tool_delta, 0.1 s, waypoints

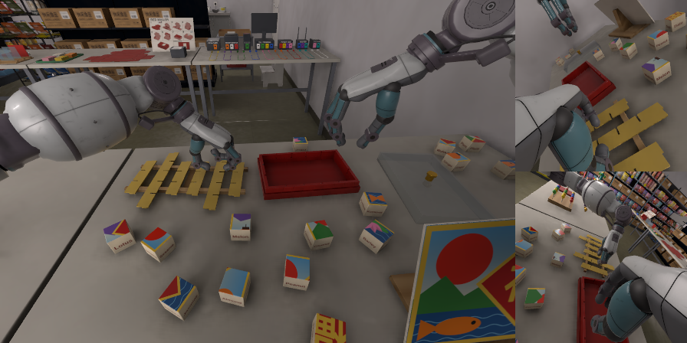R 203 237 404, -1 100 -1, -94 -1 34, 23, tips 22 37 153, 30 78 154, 6 81 154. L -116 390 488, 0 100 0, -100 0 4, 21, tips 24 -29 133, 25 -86 135, 8 -54 93. Base. Camera 429, 0 63 77, 100 0 0

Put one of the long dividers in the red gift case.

R500500500500500500503t500498501i500503500m500499500 L500500509500500500498t500499499i500500500m500500500 B500500500
